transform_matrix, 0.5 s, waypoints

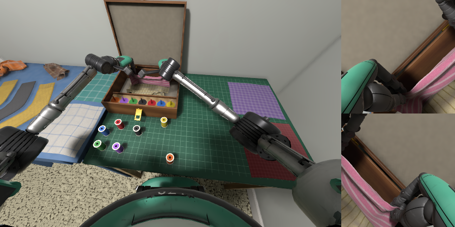R 651 36 89, 34 0 -94, 93 16 34, 0, tips 14 39 125, 22 50 126, 4 54 125, -12 47 122, -28 49 109. L 671 208 92, 33 -5 -94, -89 31 -33, 0, tips 14 -40 126, 22 -54 127, 4 -58 126, -12 -48 121, -27 -49 109. Base. Head 0 48. Camera 132 0 483, 57 0 -82, 0 -100 0
right matrix: -0.153 0.926 0.345 0.651 0.987 0.162 0.003 0.036 -0.053 0.341 -0.939 0.089; gripper: 0.000; thumb: 0.014 0.039 0.125; index: 0.022 0.050 0.126; middle: 0.004 0.054 0.125; ring: -0.012 0.047 0.122; little: -0.028 0.049 0.109
left matrix: -0.313 -0.889 0.333 0.671 -0.948 0.314 -0.052 0.208 -0.058 -0.332 -0.942 0.092; gripper: 0.000; thumb: 0.014 -0.040 0.126; index: 0.022 -0.054 0.127; middle: 0.004 -0.058 0.126; ring: -0.012 -0.048 0.121; little: -0.027 -0.049 0.109
base: 0.000 0.000 0.000
head: 0.000 0.839

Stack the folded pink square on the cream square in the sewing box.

right matrix: -0.155 0.941 0.300 0.627 0.987 0.162 0.002 0.038 -0.047 0.296 -0.954 0.071; thumb: 0.016 0.050 0.121; index: 0.021 0.045 0.123; middle: 0.004 0.053 0.124; ring: -0.012 0.048 0.122; little: -0.027 0.050 0.109
left matrix: -0.315 -0.902 0.295 0.648 -0.948 0.316 -0.046 0.209 -0.052 -0.294 -0.954 0.074; thumb: 0.016 -0.053 0.122; index: 0.021 -0.045 0.124; middle: 0.004 -0.055 0.125
